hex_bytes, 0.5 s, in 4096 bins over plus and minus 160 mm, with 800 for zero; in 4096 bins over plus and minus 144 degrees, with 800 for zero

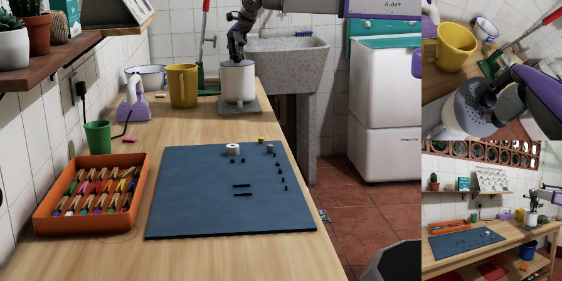R 74 325 1901, 2 100 -1, -44 2 90, 33, tips 17 21 122, 24 69 123, 6 70 123, -8 30 72, -17 31 61. Base. Camera 513, -2 32 95, 100 6 0

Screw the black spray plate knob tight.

8127F07FF8007FE48BA687ED82580180080080080080C8007FA8138407F0806859800800800
